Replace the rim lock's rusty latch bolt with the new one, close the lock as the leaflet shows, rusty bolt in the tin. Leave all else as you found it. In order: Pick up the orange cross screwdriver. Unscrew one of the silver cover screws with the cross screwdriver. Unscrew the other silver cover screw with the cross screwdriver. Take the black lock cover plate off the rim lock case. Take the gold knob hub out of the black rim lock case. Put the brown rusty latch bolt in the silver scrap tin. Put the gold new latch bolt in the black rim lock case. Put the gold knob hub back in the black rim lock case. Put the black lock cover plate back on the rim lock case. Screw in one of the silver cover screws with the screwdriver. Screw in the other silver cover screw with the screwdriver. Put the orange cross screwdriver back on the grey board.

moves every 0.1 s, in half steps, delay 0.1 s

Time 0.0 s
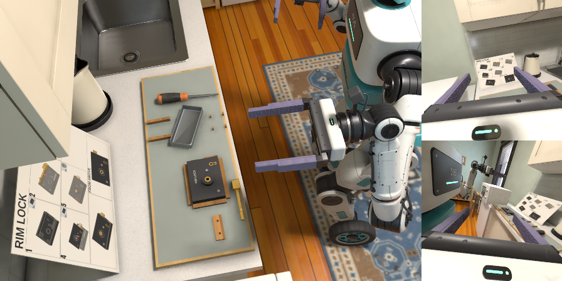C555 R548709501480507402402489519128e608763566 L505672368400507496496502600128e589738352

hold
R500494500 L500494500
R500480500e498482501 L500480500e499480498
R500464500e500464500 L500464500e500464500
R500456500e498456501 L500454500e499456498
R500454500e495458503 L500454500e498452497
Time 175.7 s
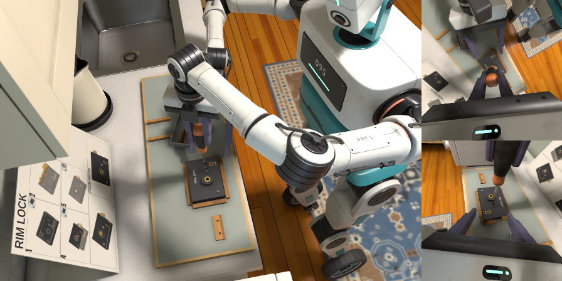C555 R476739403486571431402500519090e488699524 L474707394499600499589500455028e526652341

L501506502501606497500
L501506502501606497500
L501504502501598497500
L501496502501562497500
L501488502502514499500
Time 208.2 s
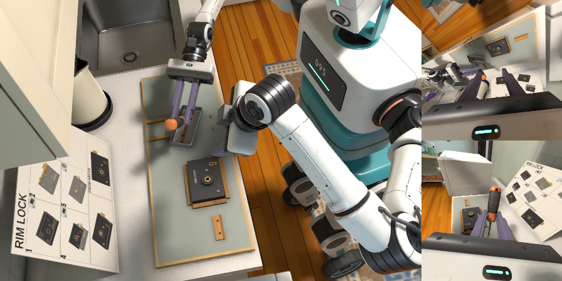C555 R457717418473547416406505533027e503685544 L492676371465586536483532407060e561659303

R488536576527544466500 L572496457
R489536578527546466500 L556496466
R491534578525546467500 L539498476
R491534578525548472500 L521500488
R493534577526550476500
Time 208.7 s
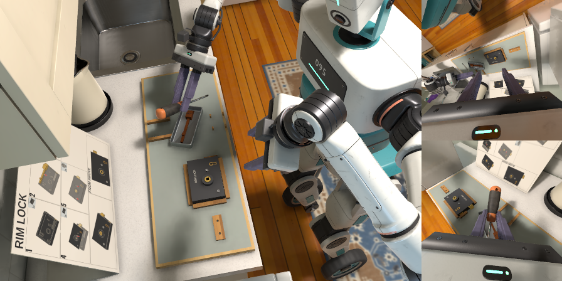C555 R454727440461575446433517572027e505682547 L505675363465586536483532407060e573662297

R493532577523554480500
R492532580522556483500e481492487
R496532578523554484500 Le503494501
R496532574523550487500
R498542558516540488500
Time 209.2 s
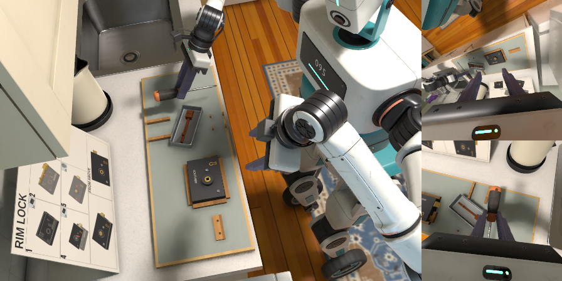C555 R452735461455588486480505598027e501680543 L505675363465587536483532407060e573661298

R501552538511528491500
R501554518507514496500
R500550504
R500534500
R502520499500500500515
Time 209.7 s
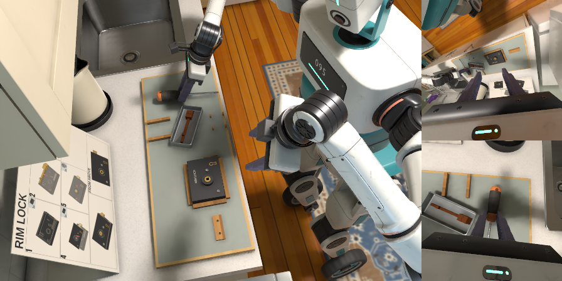C555 R452748467458591497493500600027e499684541 L505675363465587536483532407060e573661298

hold
hold
R500500500
hold
hold
R503482501
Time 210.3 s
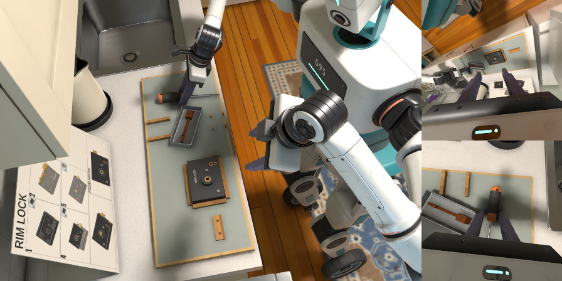C555 R452749467458591497493500600042e499684541 L505675363465587536483532407060e573661298

R504462500
R507442501
R509430504500498500500
R516426521500490500500
R522428538500482500500
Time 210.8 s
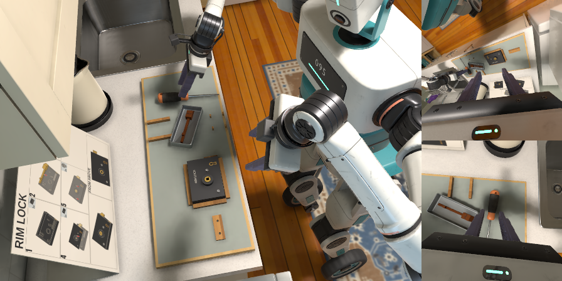C555 R454735468457590496491500600042e502680544 L505675363465587536483532407060e573661298

R526432559500472500500
R529438568501466497500
R525452557499472498500
R518466540500480500500
R508482523502488499500
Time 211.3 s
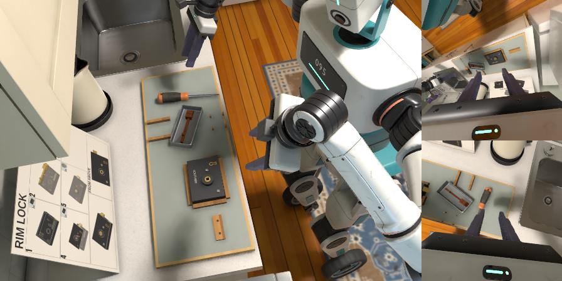C555 R461719483460590485467501594042e524677557 L505675363465587536483532407060e573661298

hold
hold
hold
R500500500
hold
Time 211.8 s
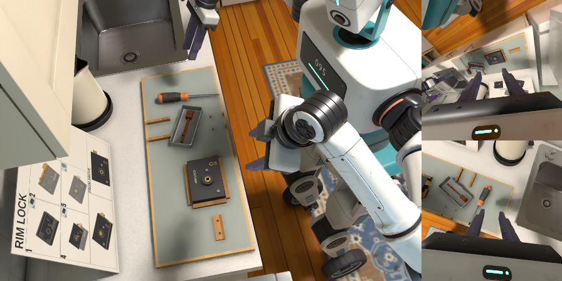C555 R462717485461591484463500593042e525677557 L505675363465587536483532407060e573661298

hold
hold
hold
hold
hold
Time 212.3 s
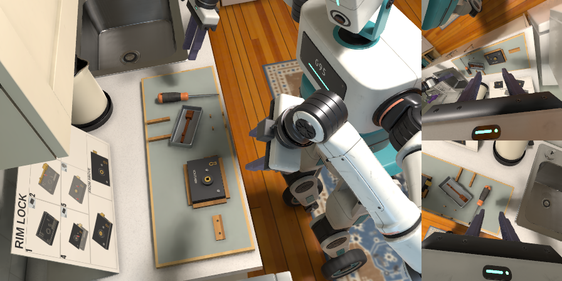C555 R462717485461591485463500593042e525677557 L505675363465587536483532407060e573661298

hold
hold
hold
hold
hold
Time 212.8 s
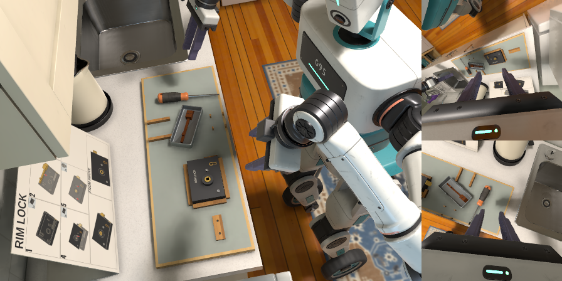C555 R462717485461591485463500593042e525677557 L505675363465587536483532407060e573661298

done
